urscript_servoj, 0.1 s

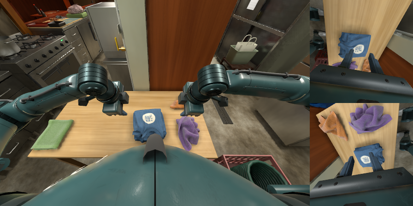R joints 82 45 -83 133 68 -89 -2, 385 -121 1059, 33 9 -94, -94 4 -33, 45. L joints 63 43 -61 134 62 -102 -11, 386 130 1062, 34 -9 -94, 94 3 34, 45. Torso joints 484. Base. Head 0 49. Camera 108 -1 1409, 66 0 -75, 0 -100 0
servoj([1.4395, 0.7927, -1.4489, 2.3198, 1.1893, -1.5478, -0.0411]) # right
rq_move(150) # right
servoj([1.0947, 0.7542, -1.0727, 2.3341, 1.0796, -1.7754, -0.1849]) # left
rq_move(150) # left
set_torso([0.484])
set_base([0.000, 0.000, 0.0000])
set_head([0.0012, 0.8511])

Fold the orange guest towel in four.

set_base([0.003, -0.022, 0.0000])
set_head([0.0024, 0.8509])
